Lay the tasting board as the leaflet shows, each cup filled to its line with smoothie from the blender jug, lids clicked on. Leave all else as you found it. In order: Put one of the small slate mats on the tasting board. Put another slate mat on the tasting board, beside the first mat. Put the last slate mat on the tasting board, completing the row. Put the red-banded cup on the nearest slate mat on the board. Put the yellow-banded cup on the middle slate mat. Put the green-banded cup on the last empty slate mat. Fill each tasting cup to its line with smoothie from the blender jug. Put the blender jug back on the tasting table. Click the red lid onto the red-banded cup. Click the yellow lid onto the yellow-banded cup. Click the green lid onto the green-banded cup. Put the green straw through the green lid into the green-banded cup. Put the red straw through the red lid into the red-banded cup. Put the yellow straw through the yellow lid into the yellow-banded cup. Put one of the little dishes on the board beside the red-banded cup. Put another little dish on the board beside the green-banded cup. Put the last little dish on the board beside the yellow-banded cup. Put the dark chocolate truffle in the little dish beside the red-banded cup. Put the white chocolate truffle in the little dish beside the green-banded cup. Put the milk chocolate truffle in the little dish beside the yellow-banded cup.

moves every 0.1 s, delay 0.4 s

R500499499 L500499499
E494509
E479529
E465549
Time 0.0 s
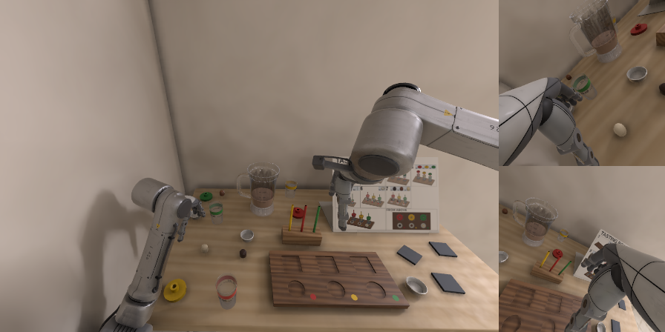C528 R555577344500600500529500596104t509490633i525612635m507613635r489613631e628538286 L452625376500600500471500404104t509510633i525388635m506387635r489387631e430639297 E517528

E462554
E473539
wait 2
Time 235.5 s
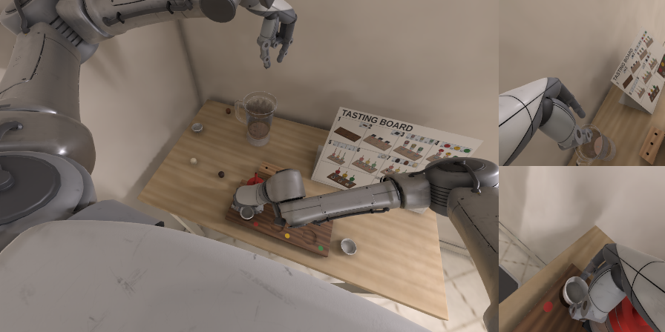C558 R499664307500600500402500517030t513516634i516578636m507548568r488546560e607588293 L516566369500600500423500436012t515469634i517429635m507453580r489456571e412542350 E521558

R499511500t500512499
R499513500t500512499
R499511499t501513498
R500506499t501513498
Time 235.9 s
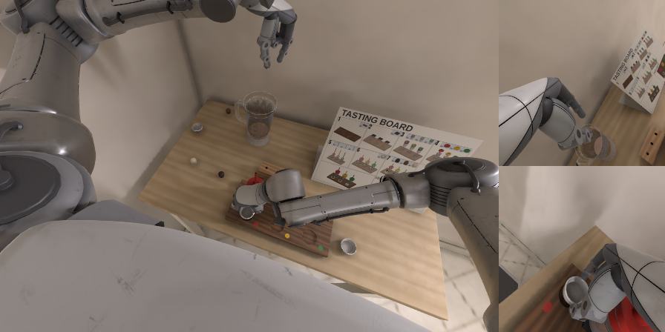C558 R499664307500600500402500517030t513517634i516578636m507548568r488546560e607588293 L516566369500600500423500436012t515469634i517429635m507453580r489456571e412542350 E521558

Rt501512498
Rt500512499
Rt500512499
Rt500512499
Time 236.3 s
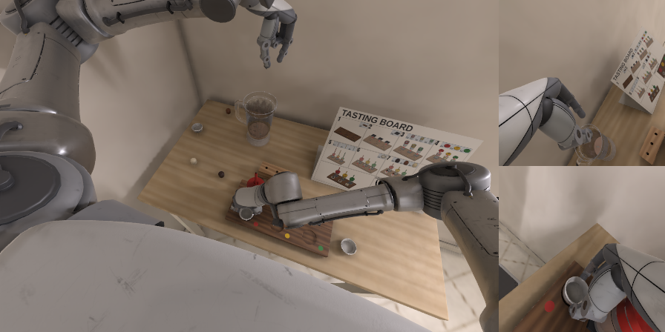C558 R498669308500600500402500517030t513517634i516578636m507548568r488546560e605591292 L516566369500600500423500436012t515469634i517429635m507453580r489456571e412542350 E521558

Rt500513498
Rt501513498
Rt500510499i501491498
Rt500503500i500497500
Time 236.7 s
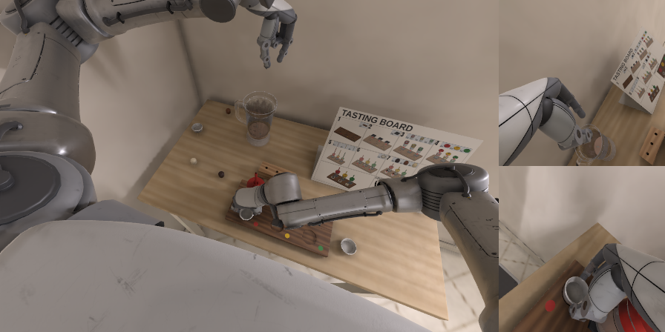C558 R498670308500600500402500517030t513516634i516578636m507548568r488546560e605591292 L516566369500600500423500436012t515469634i517429635m507453580r489456571e412542350 E521558

Rt500499500i500501500
hold
Rt500499500
Ri500501500
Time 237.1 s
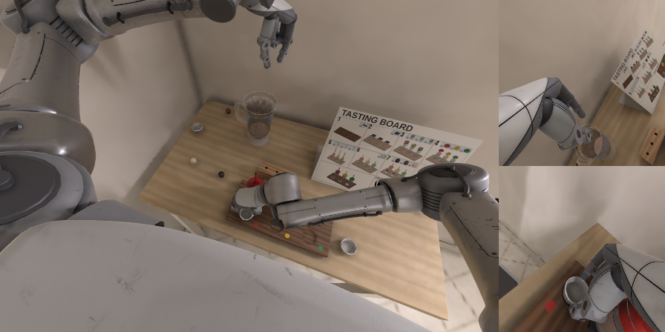C558 R498670308500600500402500517030t513517634i516578636m507548568r488546560e605591292 L516566369500600500423500436012t515469634i517429635m507453580r489456571e412542350 E521558

Rt499497500i500503500
Rt499495500i500508500m500499504r500499503
Rt499493500i500511500m500499506r500499505
Rt499496500m500500506r500499507
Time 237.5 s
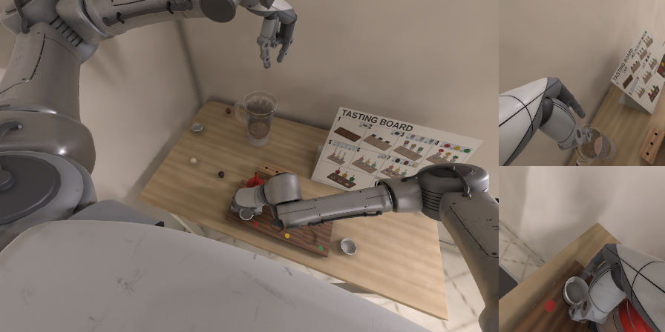C558 R498670308500600500402500517033t513514634i516580636m507548568r488546560e605591292 L516566369500600500423500436012t515469634i517429635m507453580r489456571e412542350 E521558

Rt500499500m500500507r501499506
Rt500502500m500500506r501499505
R501497499r500499504
R501487499
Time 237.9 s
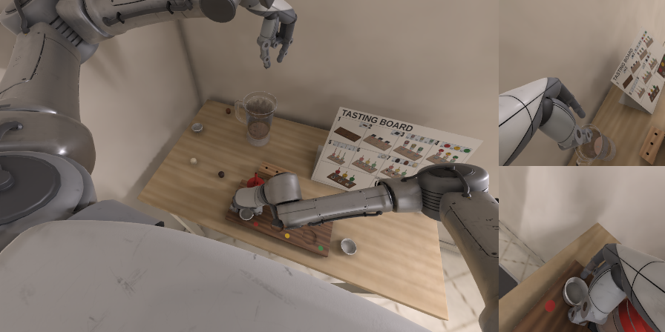C558 R498670308500600500402500517042t512509634i516588636m507547572r489545563e605591292 L516566369500600500423500436012t515469634i517429635m507453580r489456571e412542350 E521558

R502474499500499500500t500501500m500500501
R506462501500495500500
R511453503500490500500
R514448504500487500500e505422527
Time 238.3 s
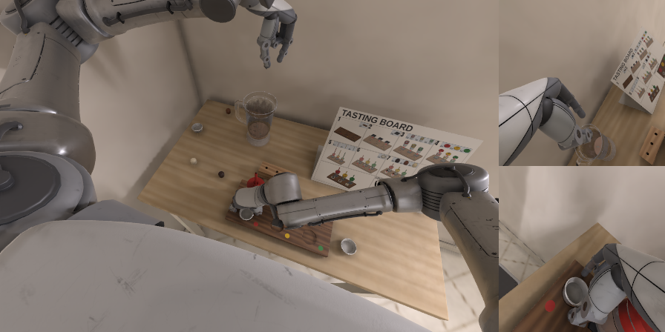C558 R499669308500600500402500517044t512509634i516591636m507547579r489544570e605591292 L516566369500600500423500436012t515469634i517429635m507453580r489456571e412542350 E521558

R515445505500485500500e499408526
R516445505499484500500e491398522
R518448504499484499500e479387515
R518458504499487499500
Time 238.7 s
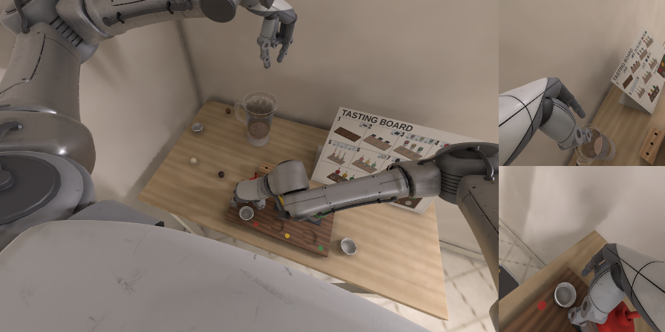C558 R501655309500600500401500510043t512510634i516592636m507547580r489544571e608577298 L516566369500600500423500436012t515469634i517429635m507453580r489456571e412542350 E521558

R518469505499491499500e469417501
R518474506500492500500e493456493
R522476504500491500500e525497486
R535477505499488499500e550525478
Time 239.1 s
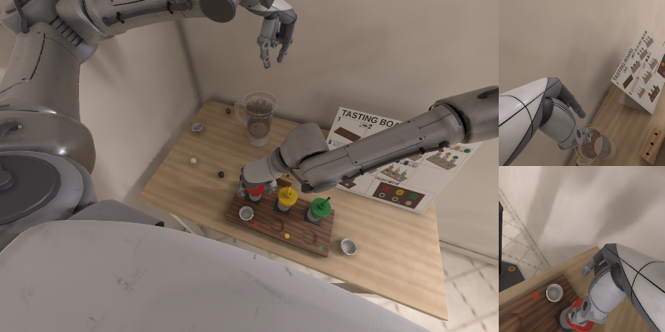C558 R507632311500600501401500487043t512510634i516592636m507547580r489544571e606537306 L516566369500600500423500436012t515469634i517429635m507453580r489456571e411542349 E521558

R549482509499488499500e551528474
R555491509499490500500e544524473
R555500507499493500500e535519475
R554506500
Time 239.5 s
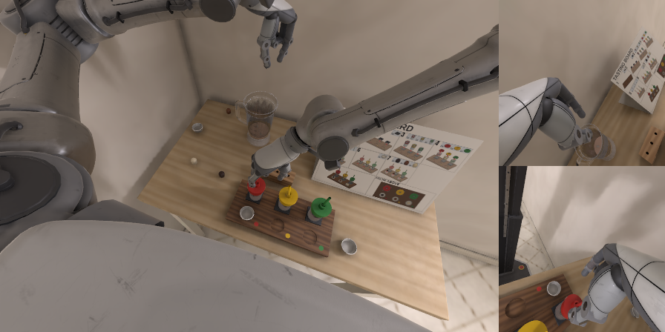C558 R516620314500600501403500474043t512510634i516592636m507547580r489544571e606515303 L517566369500600500423500436012t515469634i517429635m507453580r489456571e413542350 E521558

R553509491
R552511481e530506466
R549513473
R544513465
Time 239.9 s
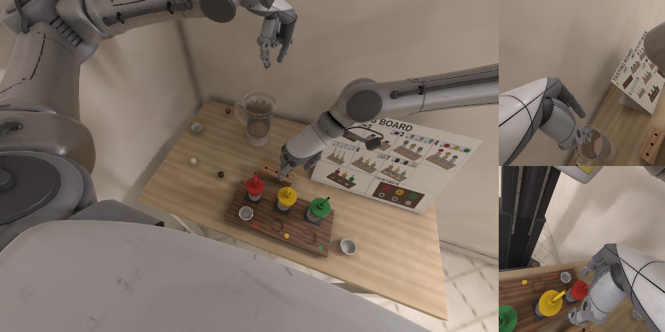C558 R536616318499600501408499461043t512510634i516592636m507547580r489544571e624525291 L516566369500600500423500436012t515469634i517429635m507453580r489456571e411542349 E521558

R540513460e524502461
R535515458e521501462
R531518458e517504465
R529525460
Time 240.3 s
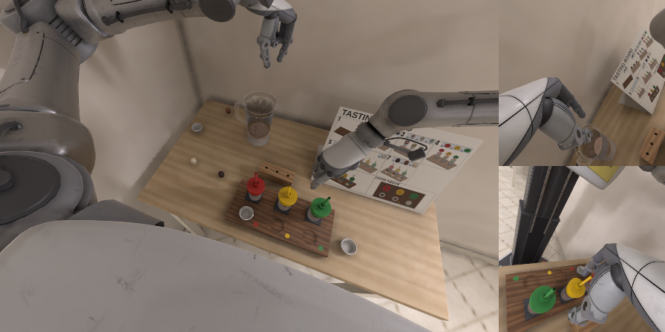C558 R558620312499600500408499460043t512510634i516592636m507547580r489544571e638527276 L516566369500600500423500436012t515469634i517429635m507453580r489456571e411542349 E521558

R526532465
R522540471
R517545478
R512547485e501525503
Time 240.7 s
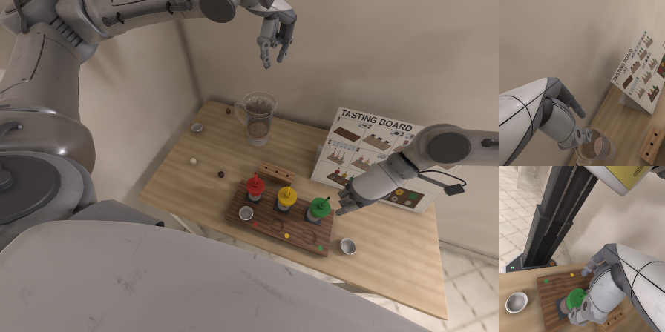C558 R573628295499600500408499460043t512510634i516592636m507547580r489544571e648528259 L516566369500600500423500436012t515469634i517429635m507453580r489456571e411542350 E521558

R507543490
R503535495
R501523498
R500511498
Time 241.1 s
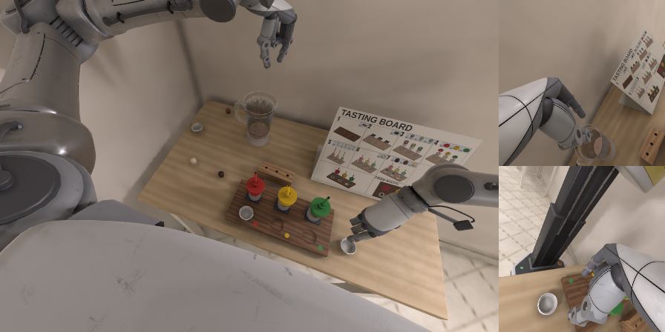C558 R583644284499600500408499460043t512510634i516592636m507547580r489544571e652537251 L516566369500600500423500436012t515469634i517429635m507453580r489456571e411542350 E521558

hold
hold
hold
R499499500
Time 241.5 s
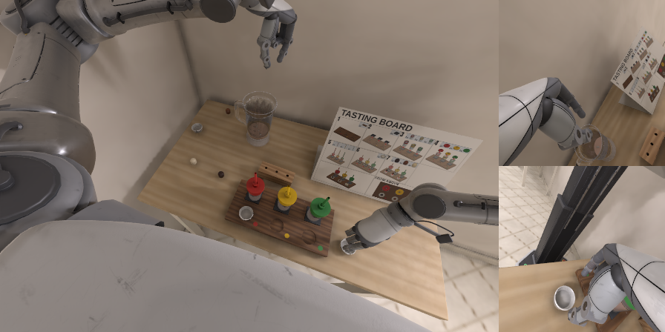C558 R586659281499600499408499460043t512510634i516592636m507547580r489544571e651546253 L516567369500600500423500436012t515469634i517429635m507453580r489456571e411542350 E521558

hold
R498499501
hold
hold
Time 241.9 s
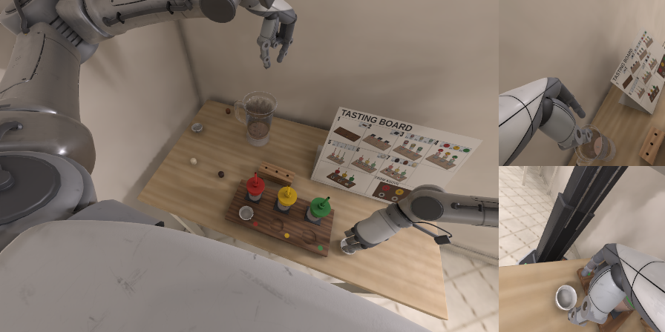C558 R586660281500600500408500460043t512510634i516592636m507547580r489544571e651547253 L516566369500600500423500436012t515469634i517429635m507453580r489456571e411542350 E521558

hold
R499509498
R498519497
R498524497e495516511
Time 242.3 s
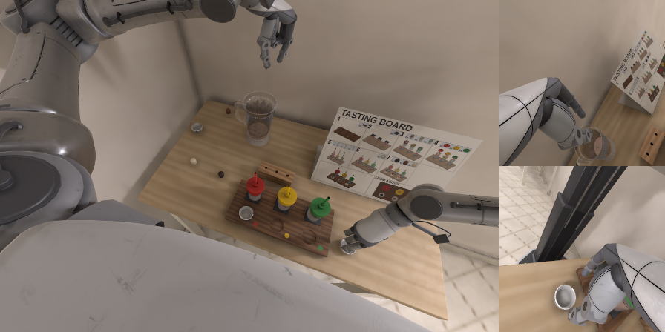C558 R585660281500600500408500460043t512510634i516592636m507547580r489544571e651547253 L516566369500600500423500436012t515469634i517429635m507453580r489456571e411542350 E521558

R499523498e495517509
R499520499e496516506
R499516499e496513506
R500508499e498507503
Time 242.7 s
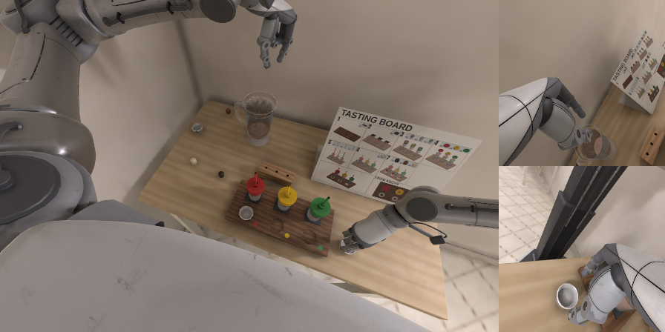C558 R585664281500600500408500460043t512510634i516592636m507547580r489544571e651550254 L516566369500600500423500436012t515469634i517429635m507453580r489456571e411542350 E521558

R500502499
hold
hold
hold
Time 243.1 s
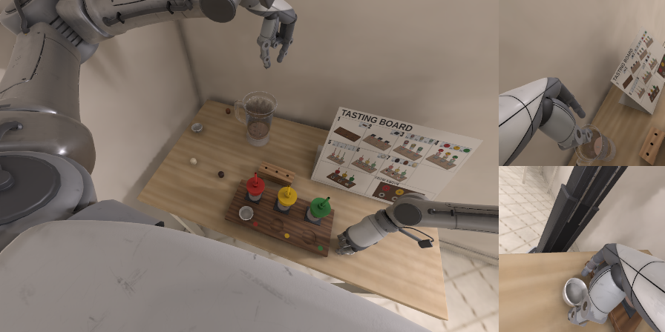C558 R585673281500600500408499460043t512510634i516592636m507547580r489544571e649556257 L516566369500600500423500436012t515469634i517429635m507453580r489456571e411542350 E521558

hold
R499499498
hold
hold
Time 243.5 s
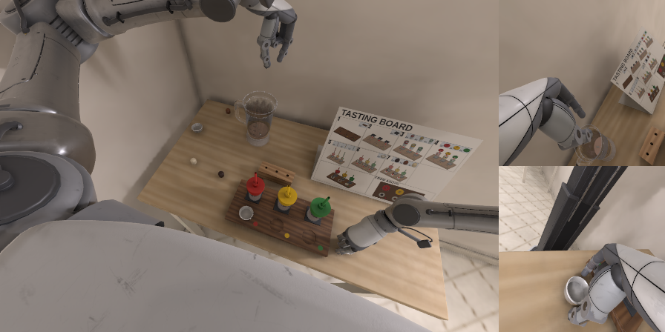C558 R585674281500600500408500460043t512510634i516592636m507547580r489544571e649556257 L516566369500600500423500436012t515469634i517429635m507453580r489456571e411542350 E521558

hold
Ri500498500
Rt500504500i500494500
Rt501507500i500491500
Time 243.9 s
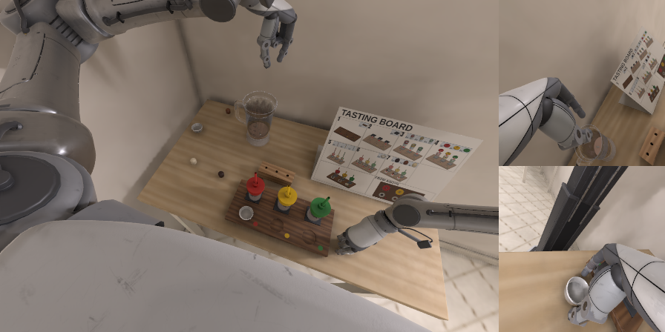C558 R585674280500600500408500460043t512510634i516592636m507547580r489544571e649556257 L516566369500600500423500436012t515469634i517429635m507453580r489456571e411542350 E521558

Rt501509500i500490500
Rt501508500i500495500
Rt501507500i500494500
Rt499499499
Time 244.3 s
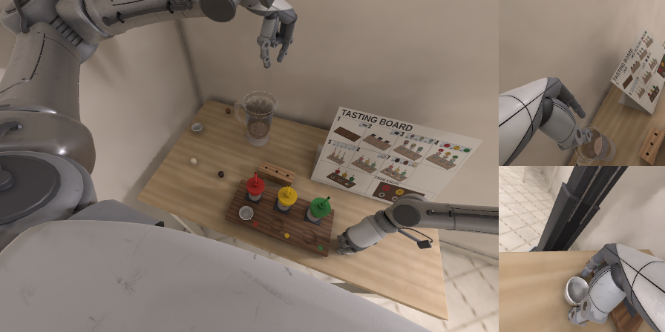C558 R585674280500600500408500460041t512511634i516589636m507547580r489544571e649556257 L516566369500600500423500436012t515469634i517429635m507453580r489456571e411542350 E521558

Rt499502499i501490498m500500497r500500498
Rt500507498i502487497r500500497
Rt500511499i501491498m500500496r500500497
R499493499t501515499i501490499m500500497r500500497
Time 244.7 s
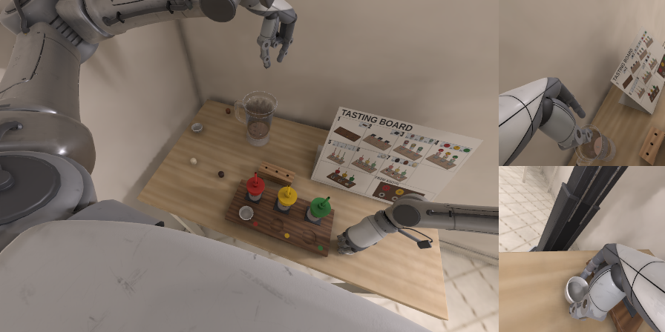C558 R585674280500600500408500460030t513518634i516582636m507547580r489544571e649556257 L516566369500600500423500436012t515469634i517429635m507453580r489456571e411542350 E521558

R499481499t501514499m500500497r500500497
R491471501500501500500t501513499i501488498m500500497r500500497
R476467504500503500500t500511498m500500497r500501497
R461471508500506499500t500511498m500500497r500501497e494487518
